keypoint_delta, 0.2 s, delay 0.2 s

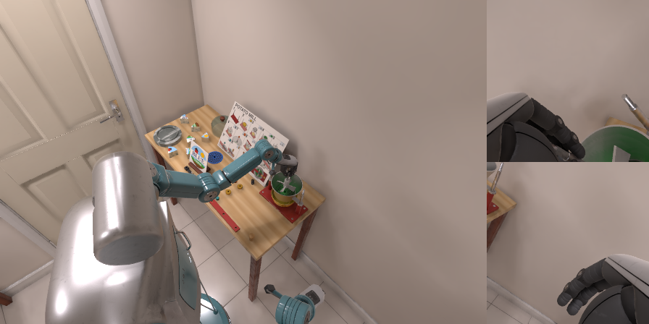R 195 921 228, -3 100 1, 84 2 55, 40, tips 16 20 124, 24 75 125, 7 75 125. L 211 980 787, 9 100 3, -95 9 -31, 0, tips 15 -38 124, 23 -54 125, 6 -52 126. Base. Camera 1211, 0 75 66, 100 0 0

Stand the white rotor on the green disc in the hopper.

R500500500t500500500i500500500m500500500 L500503500504500501496500499t499491497i499505498m500505498 B500500500
